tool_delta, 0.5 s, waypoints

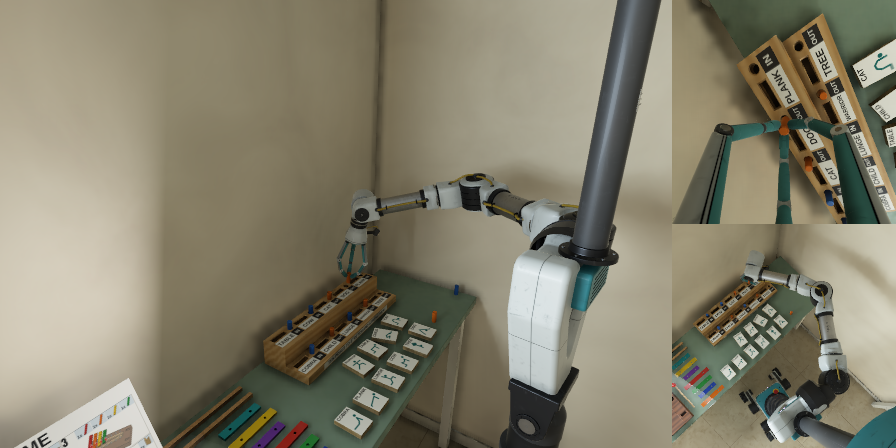R 47 709 1367, -15 98 11, -7 10 -99, 11, tips 0 -12 199, 11 6 199, -10 6 199. Base. Camera 847, 0 35 94, 100 0 0

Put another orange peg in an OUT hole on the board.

R491497507500500500489t500510497i485492494m513492495 B500500500
